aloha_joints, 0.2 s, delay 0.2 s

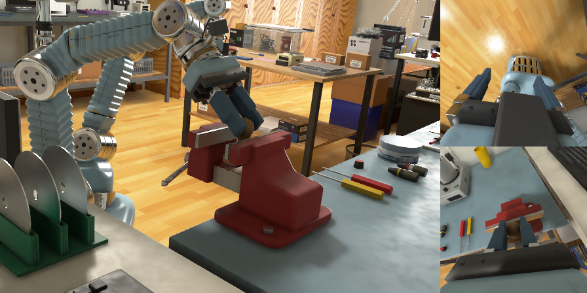R joints 42 -8 24 74 -38 58 -147, 445 -559 142, 54 -58 -61, -78 -62 -9, 29. L joints -22 11 2 65 -20 112 18, 425 202 70, 0 0 -100, 0 -100 0, 94. Torso joints 233. Camera 341 -1310 350, 8 95 -31, 99 -6 8
[-0.385, 0.186, 0.043, 1.139, -0.350, 1.946, 0.320, 1.00, 0.730, -0.143, 0.415, 1.285, -0.665, 1.018, -2.561, 0.31, 0.233]

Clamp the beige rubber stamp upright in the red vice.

[-0.385, 0.185, 0.043, 1.140, -0.350, 1.946, 0.320, 1.00, 0.732, -0.157, 0.396, 1.335, -0.651, 0.976, -2.560, 0.00, 0.233]
